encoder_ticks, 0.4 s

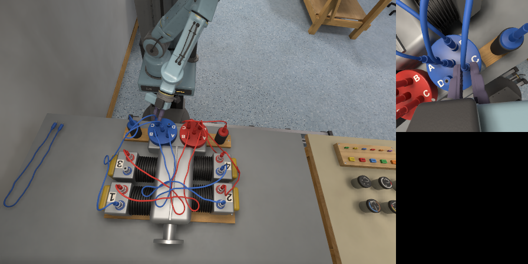R joints -75 34 -71 138 -57 -9 108, 480 59 185, 59 -26 -76, -43 -90 -2, 13. Torso joints 576. Base. Camera 900 172 883, -47 7 -88, -3 99 10
1194,2439,1241,3618,1395,1941,3271,13,576,0,0,2048

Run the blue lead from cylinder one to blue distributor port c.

1195,2464,1236,3621,1421,1912,3273,6,575,0,0,2048
